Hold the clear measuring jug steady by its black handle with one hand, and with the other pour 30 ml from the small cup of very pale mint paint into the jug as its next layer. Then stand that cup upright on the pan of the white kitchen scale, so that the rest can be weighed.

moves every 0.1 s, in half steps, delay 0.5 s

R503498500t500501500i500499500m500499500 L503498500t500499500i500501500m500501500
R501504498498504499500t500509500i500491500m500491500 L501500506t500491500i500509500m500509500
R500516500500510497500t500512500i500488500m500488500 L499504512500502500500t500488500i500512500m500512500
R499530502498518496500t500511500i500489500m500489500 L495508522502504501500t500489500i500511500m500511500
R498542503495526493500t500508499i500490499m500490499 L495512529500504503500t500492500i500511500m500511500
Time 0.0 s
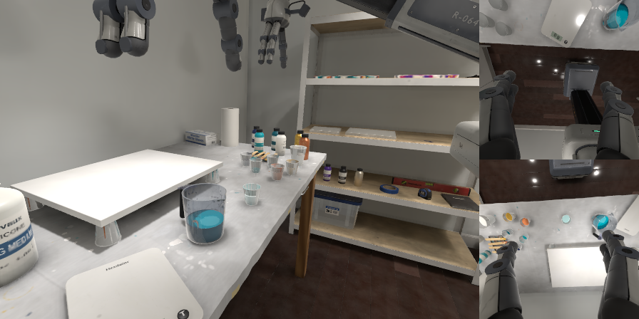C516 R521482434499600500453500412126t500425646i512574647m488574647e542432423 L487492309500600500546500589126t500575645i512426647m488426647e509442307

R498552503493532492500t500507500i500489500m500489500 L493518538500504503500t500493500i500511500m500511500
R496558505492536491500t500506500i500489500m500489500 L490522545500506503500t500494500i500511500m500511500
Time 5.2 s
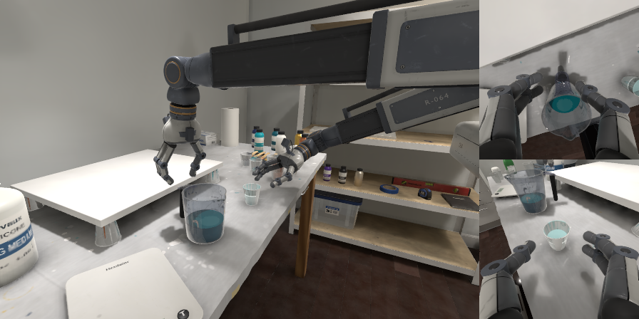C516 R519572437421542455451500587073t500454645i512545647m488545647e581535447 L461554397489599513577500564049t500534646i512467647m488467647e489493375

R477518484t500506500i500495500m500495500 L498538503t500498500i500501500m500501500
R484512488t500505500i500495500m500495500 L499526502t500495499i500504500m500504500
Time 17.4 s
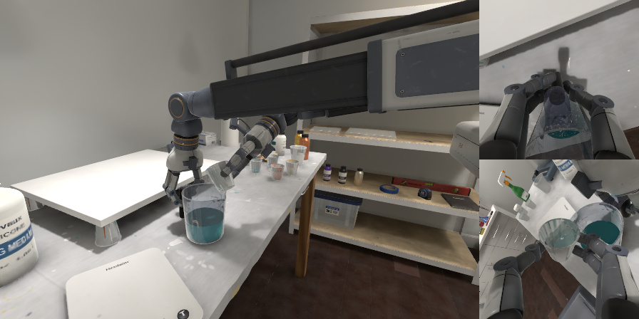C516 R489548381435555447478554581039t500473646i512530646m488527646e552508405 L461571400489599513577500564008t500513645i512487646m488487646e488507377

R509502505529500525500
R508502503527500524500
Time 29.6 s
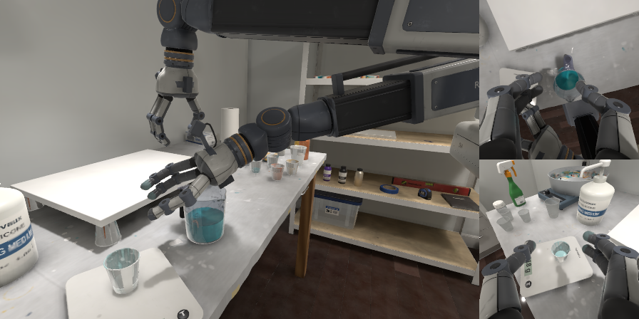C516 R462545344416542465461500592073t500454646i512544647m488545646e538513366 L462527388490599510572500569051t500535645i512467647m488467647e490470369

hold
hold
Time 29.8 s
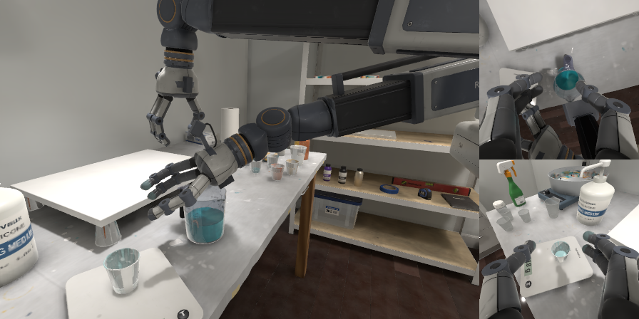C516 R462545344416542465461500592073t500454646i512544647m488545646e538513366 L462527388490599510572500569051t500535645i512467647m488467647e490470369

hold
hold
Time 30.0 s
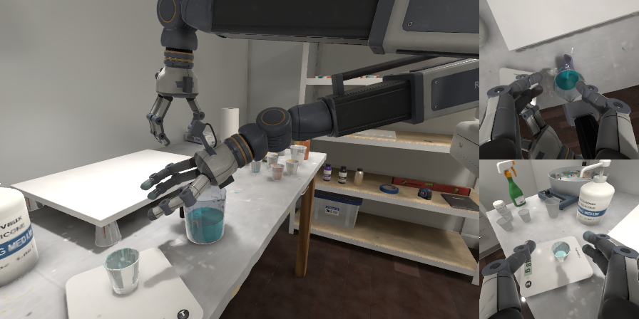C516 R462545344416542465461500592073t500454646i512544647m488545646e538513366 L462527388490599510572500569051t500535645i512467647m488467647e490470369

hold
hold
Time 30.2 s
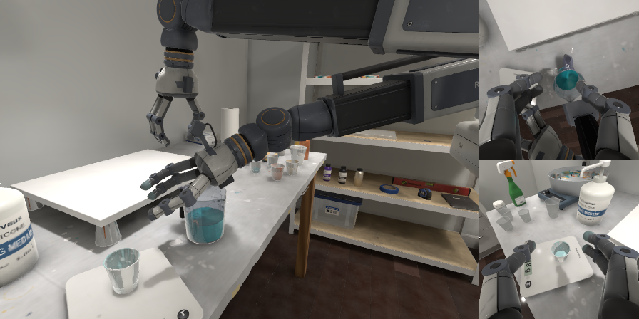C516 R462545344416542465461500592073t500454646i512544647m488545646e538513366 L462527388490599510572500569051t500535645i512467647m488467647e490470369

hold
hold
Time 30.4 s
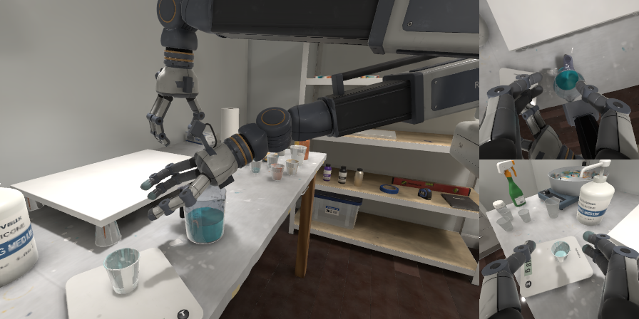C516 R462545344416542465461500592073t500454646i512544647m488545646e538513366 L462527388490599510572500569051t500535645i512467647m488467647e490470369

hold
hold
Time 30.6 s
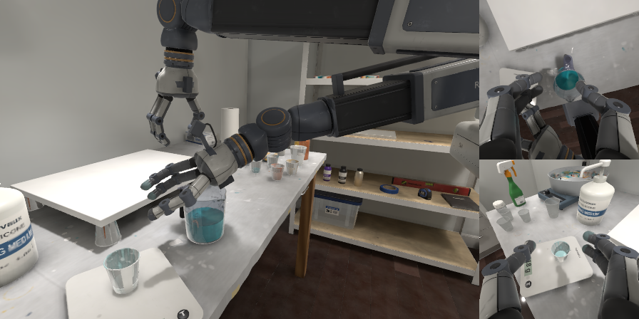C516 R462545344416542465461500592073t500454646i512544647m488545646e538513366 L462527388490599510572500569051t500535645i512467647m488467647e490470369

done
